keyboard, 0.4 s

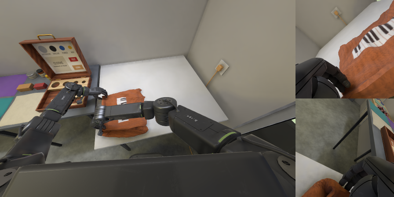R -287 613 190, 12 99 -1, -99 12 10, 24, tips 12 21 104, 18 57 105, 3 58 106, -10 58 102, -23 60 92. L -330 613 417, 22 97 9, -89 24 -39, 24, tips 13 -21 104, 18 -58 106, 4 -58 105, -11 -58 102, -23 -60 91. Base. Head -3 56. Camera 1430, 0 83 55, 100 0 0

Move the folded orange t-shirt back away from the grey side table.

R> d2 r20 e1 L> a1 r21 s1 k1 q1 j1 x1
